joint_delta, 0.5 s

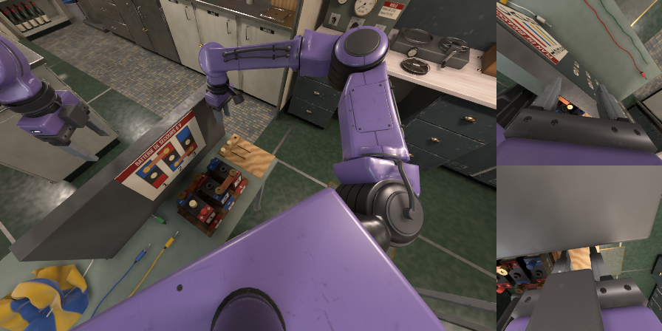R joints 112 33 63 86 -43 -92 43, 559 -160 195, 0 1 -100, 51 -86 -1, 38. L joints 116 47 81 97 -30 -120 -27, 502 198 322, 0 0 -100, 88 -48 0, 66. Torso joints 819. Base. Head -27 62. Camera 107 -30 666, 42 -22 -88, -46 -89 0

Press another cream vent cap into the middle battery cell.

R375478470468365643452500 L500500500500501500500500
